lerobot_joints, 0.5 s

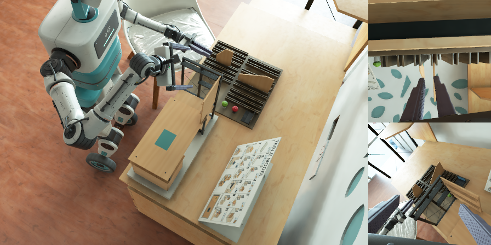R joints 100 48 -65 104 104 -71 -131, 505 -73 503, 38 64 -66, 34 -77 -54, 128. L joints -18 28 7 85 -28 26 61, 504 387 70, 97 -22 -10, 21 97 -11, 19. Torso joints 380. Base. Camera 693 -792 1457, -12 46 -88, 95 31 3
{"right_j1.pos": 99.6, "right_j2.pos": 47.6, "right_j3.pos": -64.7, "right_j4.pos": 103.9, "right_j5.pos": 103.6, "right_j6.pos": -71.0, "right_j7.pos": -131.0, "right_grip.pos": 100, "left_j1.pos": -18.5, "left_j2.pos": 28.1, "left_j3.pos": 6.9, "left_j4.pos": 84.6, "left_j5.pos": -28.4, "left_j6.pos": 25.6, "left_j7.pos": 60.6, "left_grip.pos": 15, "t1.pos": 380.4, "forward.pos": 0.0, "left.pos": 0.0, "turn_left.pos": 0.0}

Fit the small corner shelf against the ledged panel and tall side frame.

{"right_j1.pos": 99.6, "right_j2.pos": 47.6, "right_j3.pos": -64.7, "right_j4.pos": 103.9, "right_j5.pos": 103.6, "right_j6.pos": -71.0, "right_j7.pos": -130.9, "right_grip.pos": 100, "left_j1.pos": -13.7, "left_j2.pos": 21.5, "left_j3.pos": 12.1, "left_j4.pos": 73.9, "left_j5.pos": -29.4, "left_j6.pos": 37.6, "left_j7.pos": 48.5, "left_grip.pos": 15, "t1.pos": 380.4, "forward.pos": 0.0, "left.pos": 0.0, "turn_left.pos": 0.0}
